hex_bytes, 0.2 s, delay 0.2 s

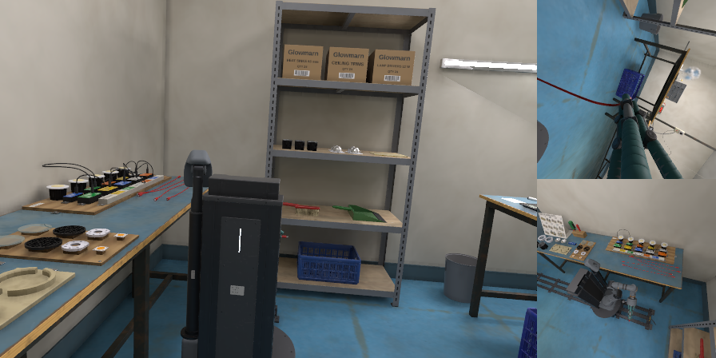R 88 542 1738, 86 51 6, 19 -43 88, 10. Base. Camera 1124, 1 16 99, 100 -6 0

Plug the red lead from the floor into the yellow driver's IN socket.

61A8E96CF78D7EF7D1FFF800800800
